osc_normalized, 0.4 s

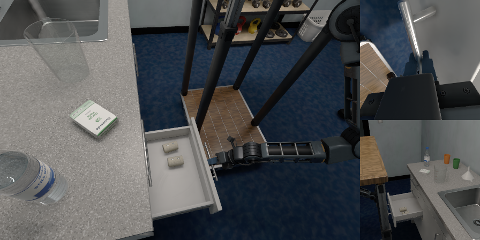R 442 -335 30, -20 -57 -80, 0 -81 58, 12. Camera 693 -608 858, -52 18 -83, 21 97 8

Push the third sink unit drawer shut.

[0.001, -0.208, -0.001, 0.000, 0.000, 0.000, 1.00]
